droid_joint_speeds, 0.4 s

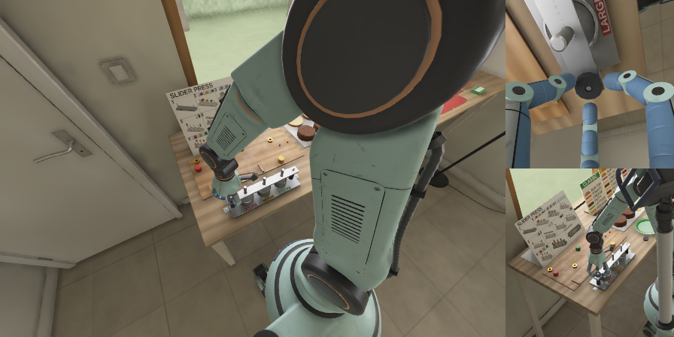R joints -18 9 132 -4 33 -106, 314 106 104, 0 0 -100, -61 79 0, 36, tips 0 -26 146, 22 13 146, -22 13 147. Torso joints 289. Base. Head -30 55. Camera 34 174 670, 50 -29 -82, -50 -87 0

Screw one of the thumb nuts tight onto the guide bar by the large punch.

[0.00, 0.02, 0.01, -0.01, -0.02, -2.03, 0.75, 0.000, 0.000, 0.000, 0.000, 0.000, 0.000, 0.000, 0.000, 0.000, 0.000, 0.000, 0.000, 0.000, 0.00, 0.00]
